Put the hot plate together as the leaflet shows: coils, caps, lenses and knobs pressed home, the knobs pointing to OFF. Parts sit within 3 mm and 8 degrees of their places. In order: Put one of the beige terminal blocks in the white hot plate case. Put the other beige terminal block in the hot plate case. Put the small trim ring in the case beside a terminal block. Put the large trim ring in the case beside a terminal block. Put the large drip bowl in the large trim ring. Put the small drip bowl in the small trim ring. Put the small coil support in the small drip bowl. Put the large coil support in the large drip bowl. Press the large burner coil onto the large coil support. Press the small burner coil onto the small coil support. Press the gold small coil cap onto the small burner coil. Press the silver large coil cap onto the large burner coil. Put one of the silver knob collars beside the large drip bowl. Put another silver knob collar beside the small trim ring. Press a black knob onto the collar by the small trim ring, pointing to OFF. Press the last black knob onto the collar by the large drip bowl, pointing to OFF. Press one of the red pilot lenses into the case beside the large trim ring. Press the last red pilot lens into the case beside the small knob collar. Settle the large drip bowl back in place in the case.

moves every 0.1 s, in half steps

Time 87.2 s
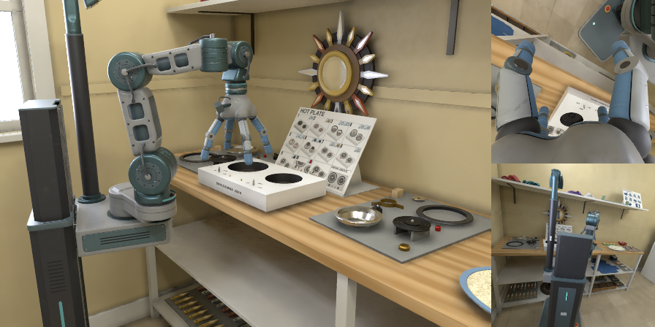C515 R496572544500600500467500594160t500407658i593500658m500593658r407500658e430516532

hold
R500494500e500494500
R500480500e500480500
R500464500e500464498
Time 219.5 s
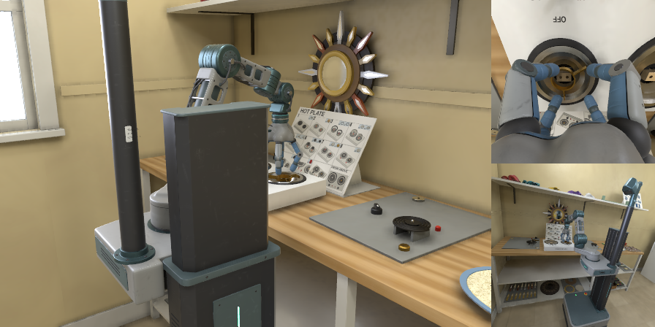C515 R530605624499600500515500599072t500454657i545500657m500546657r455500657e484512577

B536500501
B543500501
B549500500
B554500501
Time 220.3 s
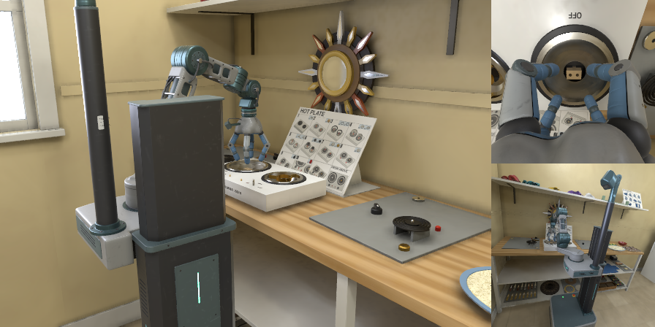C515 R502605664499600500514501599072t500454657i545500657m500546657r455500657e457512615

B570500501
B571500500
B570500501
B568500501
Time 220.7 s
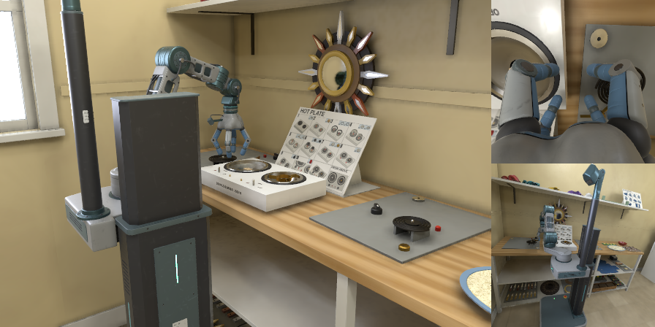C515 R486605687499600499514501599072t500454657i545500657m500546657r455500657e439512640

B566500501
B564500500
B561500501
B556500501
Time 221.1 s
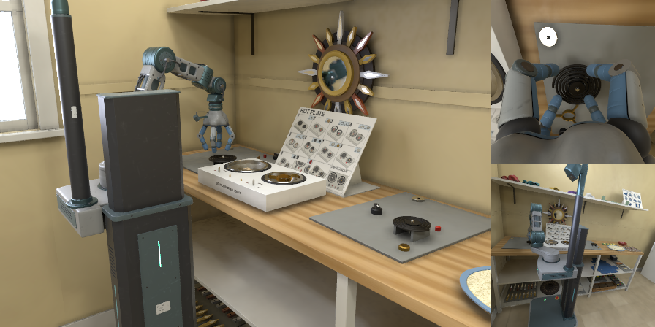C515 R468605713500600499514501599072t500454657i545500657m500546657r455500657e423512664

B550500501
B545500500
B539500500
B532500500
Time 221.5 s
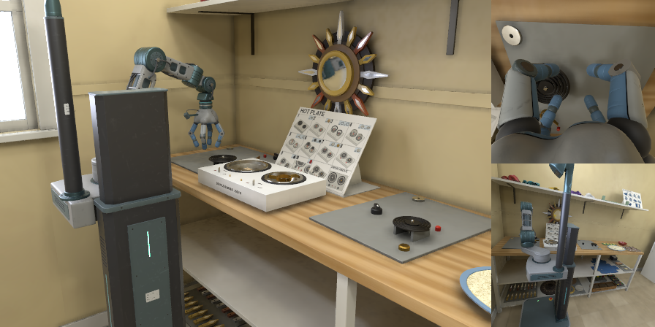C515 R457605729500600499514501599072t500454657i545500657m500546657r455500657e411512680

B524500500
B517500500
B509500500
hold
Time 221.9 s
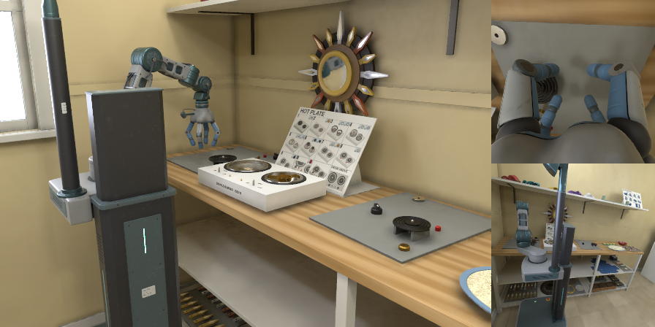C515 R453605734500600499514501599072t500454657i545500657m500546657r455500657e406512687

hold
R520502500500490500500
R542504503500478500500
R580506505500474500500
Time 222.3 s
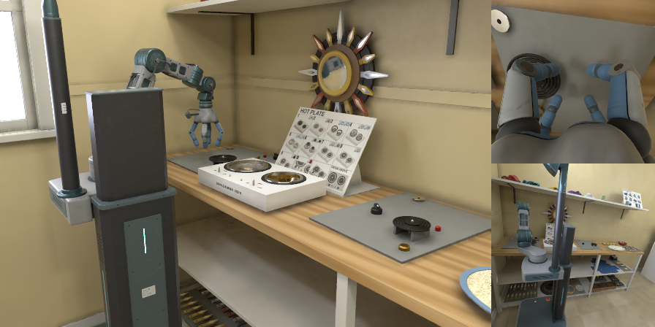C515 R459605734499600499504501600072t500454657i545500657m500546657r455500657e410513688

R606508505500474500500
R620512506502474500500
R622512506502474500500
R620512506502474498500
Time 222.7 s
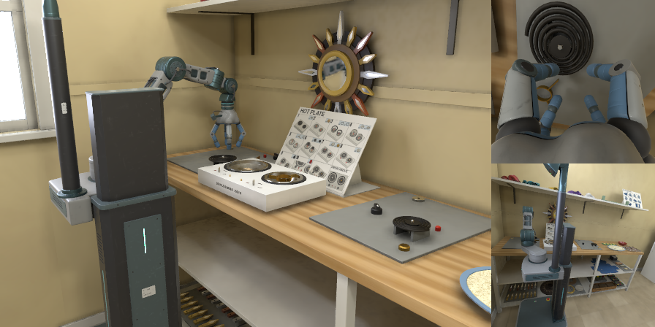C515 R484608735499600499485501599072t500454657i545500657m500546657r455500657e428521691

R618512506502474498500
R606512505502474498500
R592512503502476498500
R566508503502480498500
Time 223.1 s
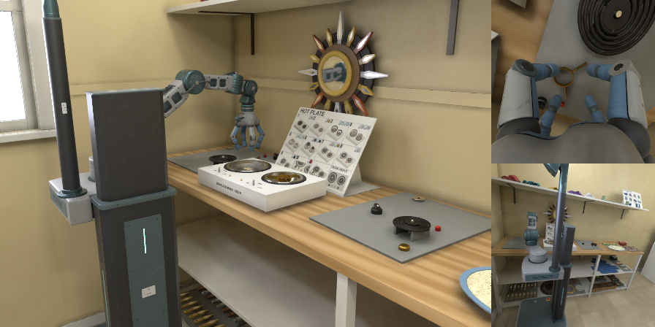C515 R505610736500600500467500594072t500454657i545500657m500546657r455500657e447534693

R544506503502486500500
R522502504
R508500502500498498500
hold
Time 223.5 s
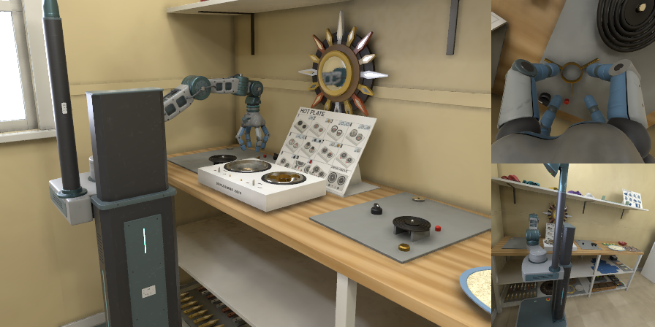C515 R510611736500600500462500593072t500454657i545500657m500546657r455500657e452540693

hold
hold
R502526492
R504550486
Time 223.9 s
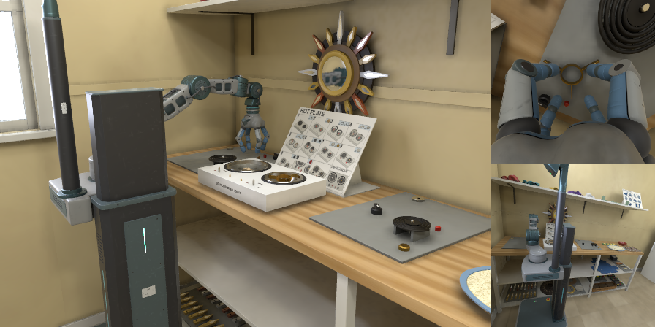C515 R510614735500600500463500593072t500454657i545500657m500546657r455500657e452540693

R504556490
R502548496
R498536500
R500524500t500505500i495500500m500495500r506500500
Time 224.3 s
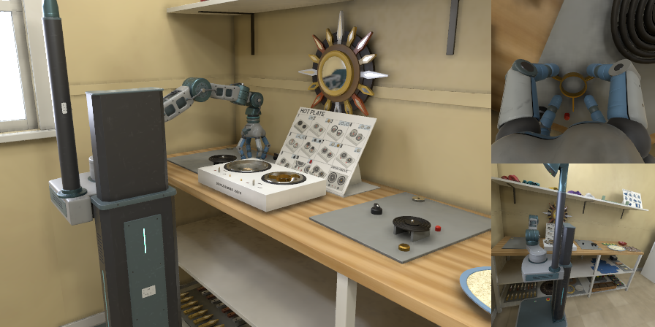C515 R510623734500600500463500593072t500454657i545500657m500546657r455500657e453542693

R500514500t500511500i489500500m500489500r512500500
Rt500511500m500489500r512500500
R498502500t500511500i489500500m500489500r512500500
Rt500500499i498500499m500498499r503500499
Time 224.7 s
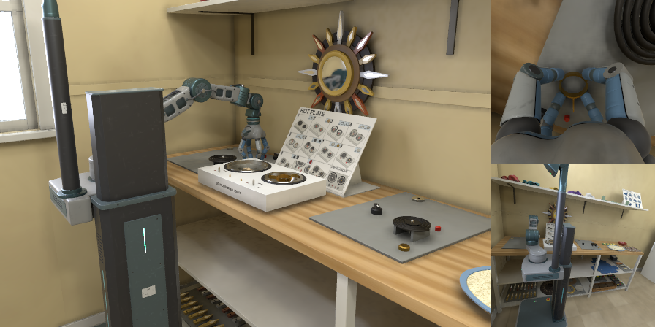C515 R510624734501600500463500593050t500467657i534500657m500536658r465500658e453543693

Rt500503498i493500497m500492497r508500496
Rt500508496i485500494m500484493r517500493
Rt500512495i481500492m500479491r521500491
R500490498t500510496m500480492
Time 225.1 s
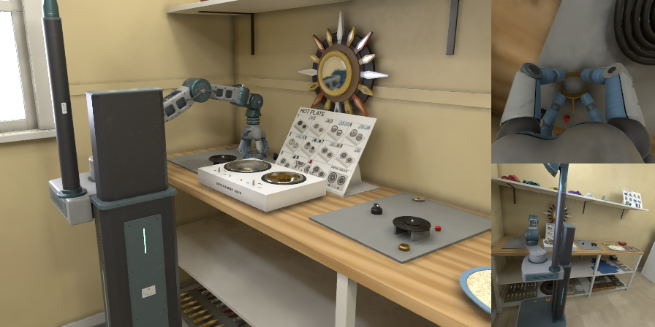C515 R510625734500600500463500593047t500468655i532500656m500534656r466500656e453543694

R500470498t500509497
R500436498
R498400496
R492384478500504500500
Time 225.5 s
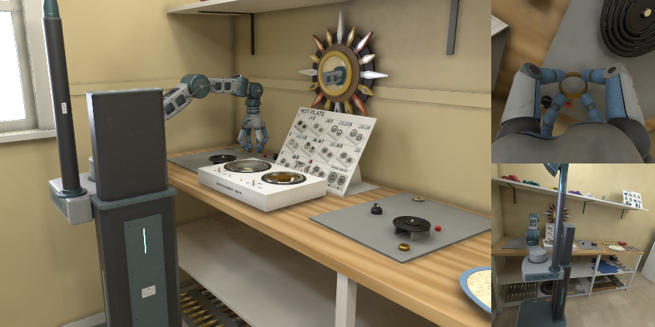C515 R510609734501600500463500593047t500468655i532500656m500534656r466500656e451539692

R485388454500514502500
R477416424500520502500
R473452396500522500500
R470484380500524500500
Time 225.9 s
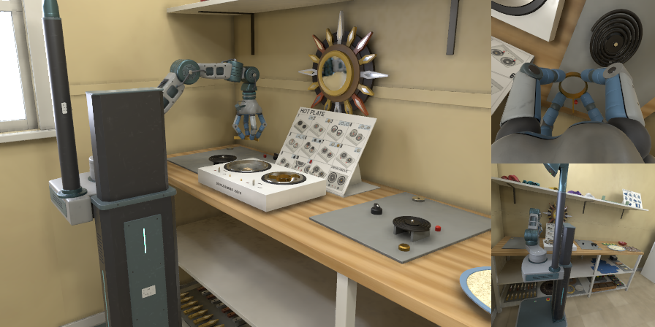C515 R505594716501600501476500597047t500468655i532500656m500534656r466500656e443524683

R474502374498524502500
R482516372498522502500
R488522374498522502500
R494526374498522500500
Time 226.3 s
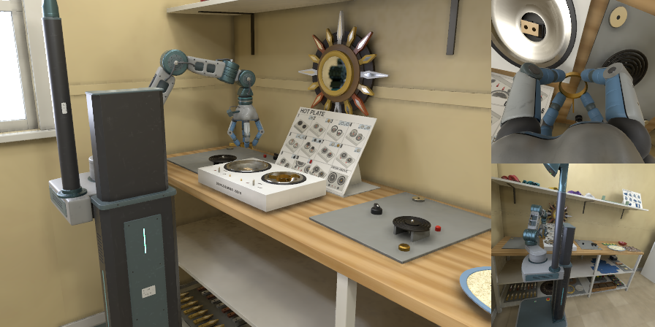C515 R501598690500600500493500600047t500468655i532500656m500534656r466500656e435515671

R502528376498522500500
R506530384500524500500
R509528398500524500500
R509524420498520500500
